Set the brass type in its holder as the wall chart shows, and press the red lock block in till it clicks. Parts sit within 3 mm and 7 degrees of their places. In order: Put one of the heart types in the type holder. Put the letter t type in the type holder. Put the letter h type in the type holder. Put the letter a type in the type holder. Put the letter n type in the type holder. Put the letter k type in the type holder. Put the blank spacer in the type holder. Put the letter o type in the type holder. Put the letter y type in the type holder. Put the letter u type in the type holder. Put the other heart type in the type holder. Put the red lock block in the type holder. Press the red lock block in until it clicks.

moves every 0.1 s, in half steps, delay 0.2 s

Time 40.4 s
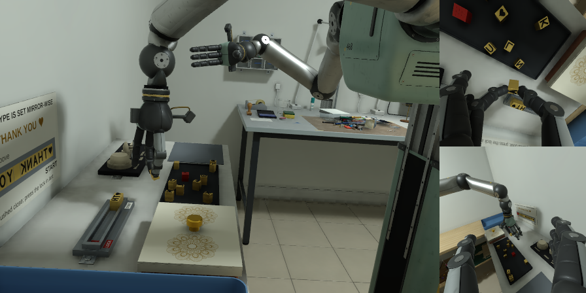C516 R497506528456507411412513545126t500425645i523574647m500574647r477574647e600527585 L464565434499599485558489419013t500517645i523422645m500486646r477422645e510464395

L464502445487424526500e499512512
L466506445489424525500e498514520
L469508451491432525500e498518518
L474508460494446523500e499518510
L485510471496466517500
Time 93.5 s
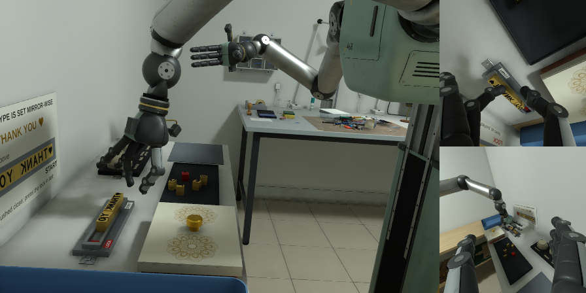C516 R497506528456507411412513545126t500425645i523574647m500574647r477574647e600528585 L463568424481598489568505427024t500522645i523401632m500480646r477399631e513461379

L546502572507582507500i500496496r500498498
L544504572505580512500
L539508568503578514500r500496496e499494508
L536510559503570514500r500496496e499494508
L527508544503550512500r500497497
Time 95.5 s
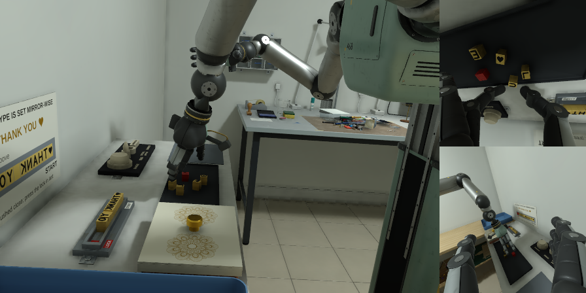C516 R497506528456507411412513545126t500425645i523574647m500574647r477574647e600527585 L477572452472594519470510405025t500522645i523400631m500480646r477397629e513460380

L494520503
L496518500
L496514500
L498510500t500497500i500498498m500502500
L500506500t500496500m500504500
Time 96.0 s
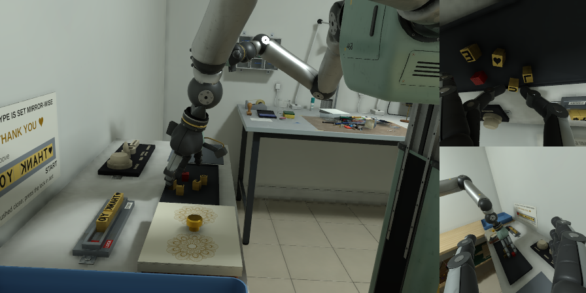C516 R497506528456507411412513545126t500425645i523574647m500574647r477574647e600527585 L475577453471594520468510406025t500522645i523400631m500480646r477397629e512464382

Lt500496500
Lt500496500m500504500
Lt500496500i500497497m500504500
Lt500496500
Lt500499499m500502499
L502494498t500496498i500498498m500507497r500503503
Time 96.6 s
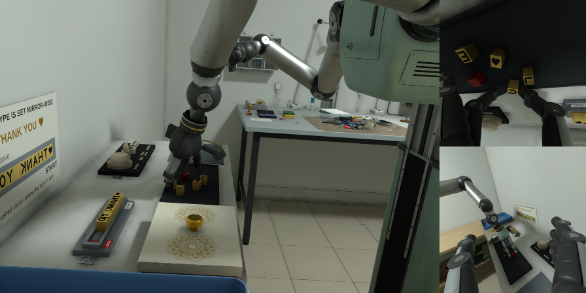C516 R497506528456507411412513545126t500425645i523574647m500574647r477574647e600527585 L475578454471594520468510406016t500517645i523401632m500484646r477397629e512464382

L502488498t500493497i500502501m500512495r500506505
L502478498i500505504r500506505
L502468498t500492497i500505504m500511496r500506505
L499460492500496498500i500504503r500506505e505472493
L494458483500486496500r500506505e507468491
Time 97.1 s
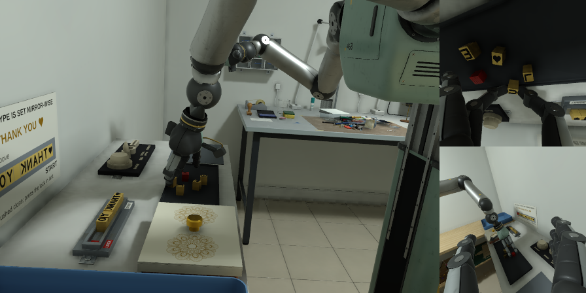C516 R497506528456507411412513545126t500425645i523574647m500574647r477574647e600527585 L475575453471594520468510406014t500517644i523407637m500485646r477402633e512462381

L488464465499468492500i500502501r500507505e507480487
L478474440499448486500e506490481
L470482421498432484500e504498483
L465492413497422486500i500504502r500502501e503504488
L465498409495416490500i500505503r500502501e501508492
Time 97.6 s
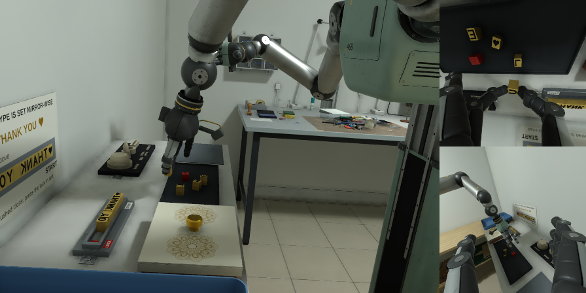C516 R497506528456507411412513545126t500425645i523574647m500574647r477574647e600527585 L471566443474596511499511401013t500516644i523411640m500485646r477411640e514457376

L464498407493416493500i500506503r500502501
L464498407492416497500i500505503r500503502
L464500407492416501500
L464500407490416505500i500504502r500503501e493518513
L464502407489416507500i500502501r500501500e492520519
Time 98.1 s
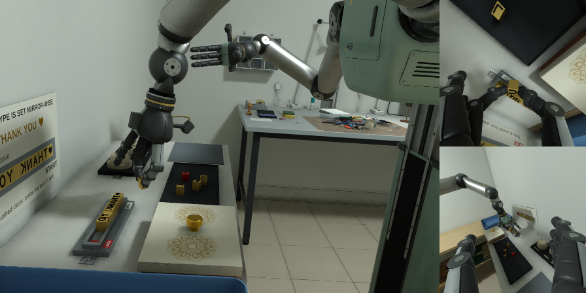C516 R497506528456507411412513545126t500425645i523574647m500574647r477574647e600528585 L461566418482598489571505430013t500516644i523417643m500485646r477414642e514461375

L465504415487424511500i500501500r500501500e490528523
L470508425487434511500i500501500r500503502e491526527
L480508444491448511500e492522523
L489506467495470509500i500502501e495522513
L496506484496488504500r500501500e497512510
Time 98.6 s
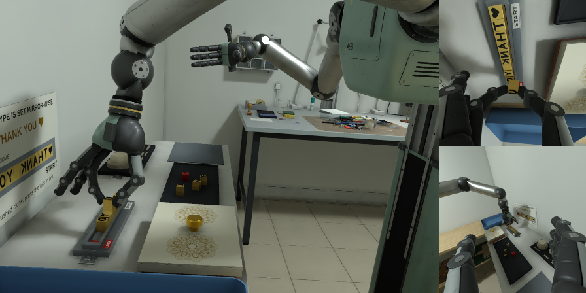C516 R497506528456507411412513545126t500425645i523574647m500574647r477574647e600528585 L452567394490595469599508493013t500516644i523420644m500485646r477417643e512466379

L499504494e497506510
L502502500
Lr500501500
Lr500503501
L502500498
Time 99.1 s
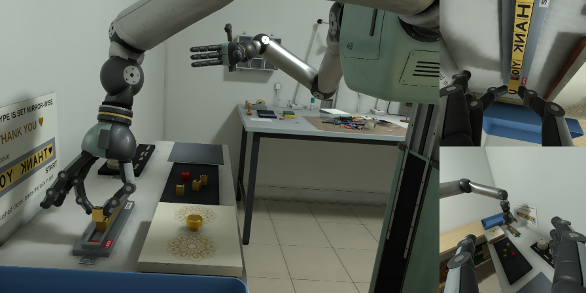C516 R497506528456507411412513545126t500425645i523574647m500574647r477574647e601527585 L451569391491594466599511502013t500516644i523422645m500485646r477419644e512468380

hold
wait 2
L502504498502500498500
L502510498506500497500
L502514500
L502516500
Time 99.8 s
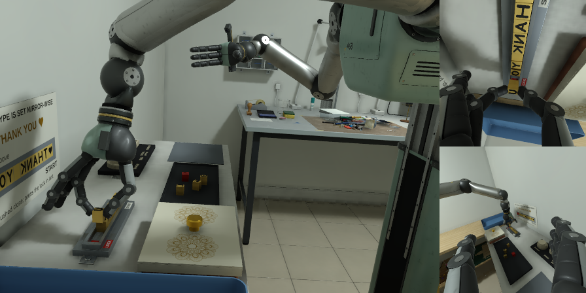C516 R497506528456507411412513545126t500425645i523574647m500574647r477574647e600527585 L451570391492594467600510502013t500516644i523422645m500485646r477422645e512469380

L502514500502500500500
L502512498
L504512498
L504512498
L502508500
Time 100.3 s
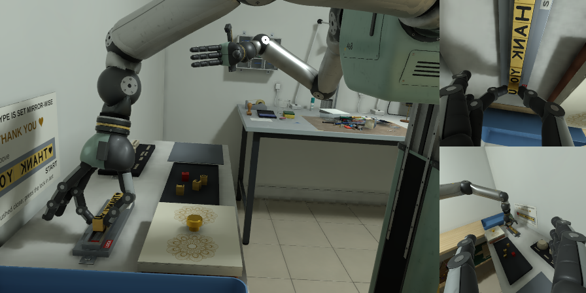C516 R497506528456507411412513545126t500425645i523574647m500574647r477574647e600527585 L451575391492595469600509503013t500516644i523422645m500485646r477422645e511472380

L502504500
L502500502
L502498504
L503498506
L502500504
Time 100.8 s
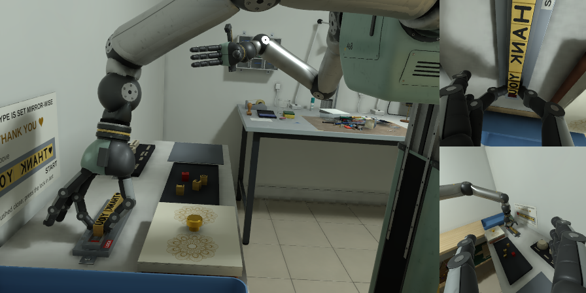C516 R497506528456507411412513545126t500425645i523574647m500574647r477574647e600527585 L451576392492595469600509503013t500516644i523422645m500485646r477422645e511473381

L502500502
L502500502
hold
L502500500
hold
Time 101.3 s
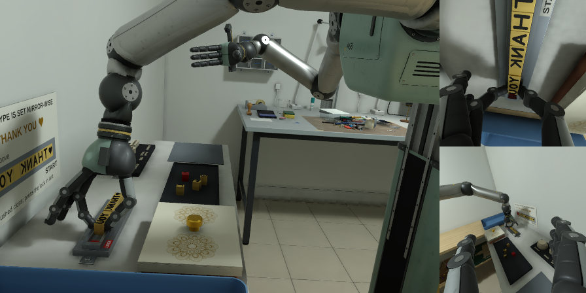C516 R497506528456507411412513545126t500425645i523574647m500574647r477574647e600527585 L451577393492595469600509503013t500516644i523422645m500485646r477422645e511473382

hold
Lt500496499m500506498
Lt500501500m500501500
Lm500499500
Lt500501500
Lt500501500m500499500
Lt500501500
L502498498t500503500m500498500
L502492498
L504484498t500503500
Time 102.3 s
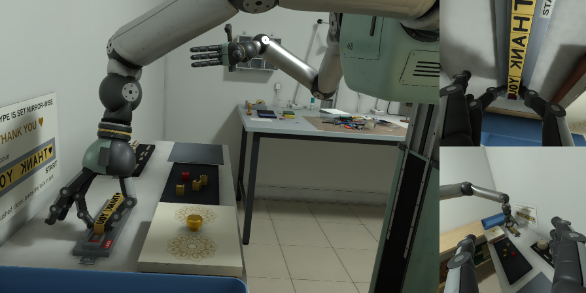C516 R497506528456507411412513545126t500425645i523574647m500574647r477574647e600527585 L451577393492595469600509503017t500518644i523422645m500483646r477422645e511474382

L504474496i500491495m500499500r500491495
L504470500500504498500i500486492m500498500r500486492
L507470505502512496500i500484491r500486492
L514474515503528490500i500485490r500488492
L521480526506546483500i500489492r500490493e502476498
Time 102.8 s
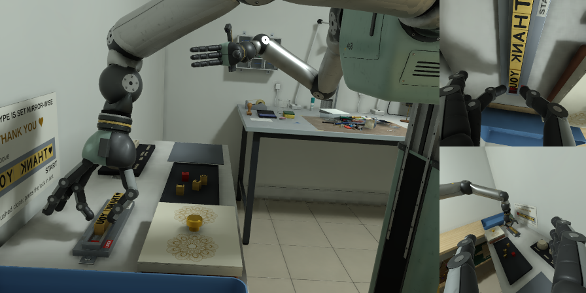C516 R497506528456507411412513545126t500425645i523574647m500574647r477574647e600527585 L451571394492595469600508500023t500521644i523412640m500481646r477413640e512470380

L526488534508560479500r500492494e502476500
L530494537508570477500i500496496r500494496e502480500
L532498541510574479500r500496497e502482500
L531498543512574481500
L532500541510576481500
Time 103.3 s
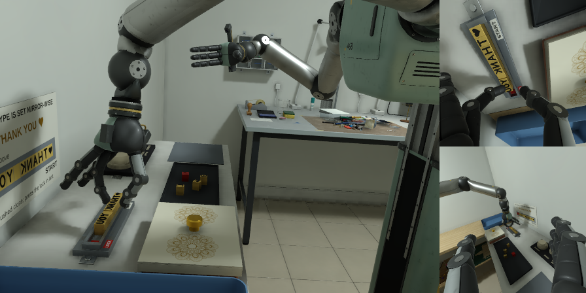C516 R497506528456507411412513545126t500425645i523574647m500574647r477574647e600527585 L457568403495598478586493450024t500522644i523399630m500480646r477399630e512463379

L530498539511574485500
L530498541513576487500
L530498541515576488500e502482502
L532498541515574488500e502492498
L532500541513574493500e501506492
